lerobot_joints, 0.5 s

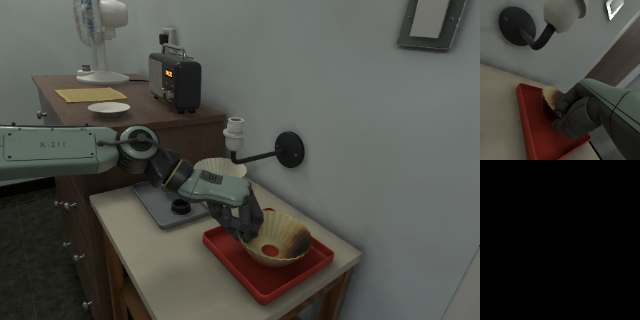R joints -3 13 72 -46 -40 57, 725 -61 47, 33 -19 -93, 80 -46 38, 0, tips 20 46 148, 30 65 149, 7 64 149, -13 51 67. Torso joints 734. Camera 474 -481 421, 44 80 -40, 89 -44 9
{"j1.pos": -2.8, "j2.pos": 12.6, "j3.pos": 72.4, "j4.pos": -46.0, "j5.pos": -40.3, "j6.pos": 56.8, "grip.pos": 0, "thumb_x.pos": 19.6, "thumb_y.pos": 46.0, "thumb_z.pos": 148.4, "index_x.pos": 29.8, "index_y.pos": 64.7, "index_z.pos": 149.2, "middle_x.pos": 7.4, "middle_y.pos": 63.9, "middle_z.pos": 149.4, "ring_x.pos": -13.3, "ring_y.pos": 51.4, "ring_z.pos": 67.2, "t1.pos": 733.7}

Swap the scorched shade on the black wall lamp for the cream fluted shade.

{"j1.pos": -2.8, "j2.pos": 12.7, "j3.pos": 71.8, "j4.pos": -46.4, "j5.pos": -39.9, "j6.pos": 57.2, "grip.pos": 4, "thumb_x.pos": 19.6, "thumb_y.pos": 43.1, "thumb_z.pos": 148.2, "index_x.pos": 30.0, "index_y.pos": 68.4, "index_z.pos": 149.4, "middle_x.pos": 7.6, "middle_y.pos": 67.4, "middle_z.pos": 149.6, "ring_x.pos": -13.3, "ring_y.pos": 50.5, "ring_z.pos": 67.7, "t1.pos": 733.7}
